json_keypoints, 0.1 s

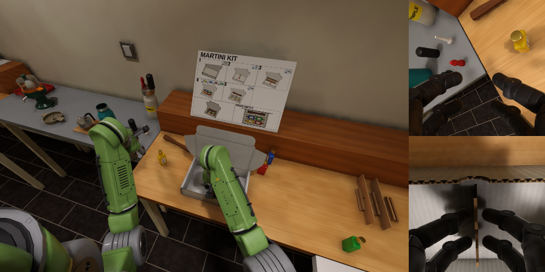R 482 25 887, 17 -3 -98, 15 99 0, 13, tips 18 -15 146, 18 14 146, -18 14 146, -18 -14 146. L 534 365 1027, 54 19 -82, -57 -63 -53, 33, tips 18 25 147, 18 -25 147, -18 -25 147, -18 25 146. Base. Camera 113 14 1570, 69 11 -72, 15 -99 0
{"right": {"points": [461.0, 28.1, 1005.4, 479.4, 8.6, 887.3, 484.2, 40.9, 887.2], "thumb": [18.4, -14.7, 146.1], "index": [18.4, 14.0, 146.3], "middle": [-18.4, 14.0, 146.4], "ring": [-18.4, -13.9, 146.4]}, "left": {"points": [469.5, 341.4, 1125.0, 519.1, 347.9, 1012.7, 549.4, 381.7, 1040.7], "thumb": [18.4, 24.7, 146.6], "index": [18.4, -24.6, 146.5], "middle": [-18.4, -24.6, 146.5], "ring": [-18.4, 24.6, 146.5]}, "base": [0.0, 0.0, 0.000]}

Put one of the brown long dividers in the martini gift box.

{"right": {"points": [460.9, 28.5, 1006.7, 479.1, 7.3, 888.7, 484.3, 42.9, 888.6], "thumb": [18.4, -15.5, 146.1], "index": [18.4, 15.5, 146.4], "middle": [-18.4, 15.5, 146.4], "ring": [-18.4, -15.4, 146.5]}, "left": {"points": [469.3, 341.2, 1125.2, 518.7, 347.7, 1012.8, 549.3, 381.6, 1041.0], "index": [18.4, -25.2, 146.9], "middle": [-18.4, -25.2, 146.9], "ring": [-18.4, 25.1, 146.9]}, "base": [0.1, 0.0, 0.000]}
